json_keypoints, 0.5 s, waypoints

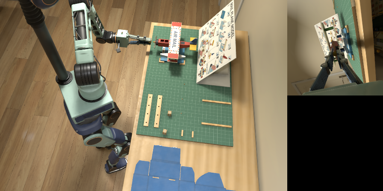R 449 210 954, 83 -56 0, 0 0 -100, 15. Base. Camera -35 -756 2176, 21 45 -87, 90 -44 -1
{"arm": {"points": [349.6, 277.8, 954.0, 448.9, 210.4, 971.2, 448.9, 210.5, 936.2]}, "base": [0.0, 0.0, 0.000]}

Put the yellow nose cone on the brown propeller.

{"arm": {"points": [355.2, 274.1, 952.8, 454.4, 206.7, 966.1, 454.5, 206.7, 940.6]}, "base": [-0.2, -0.1, 0.000]}
